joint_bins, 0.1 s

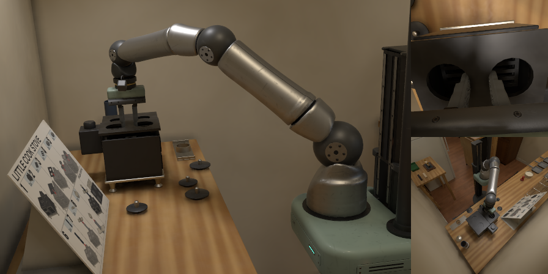R joints 25 46 -28 59 20 79 40, 545 -410 191, 0 0 -100, 100 1 0, 26. Torso joints 462. Base. Camera 484 1094 606, -11 -95 -30, -99 13 -5

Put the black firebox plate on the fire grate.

128 128 128 130 128 126 127 0 128 128 128 128
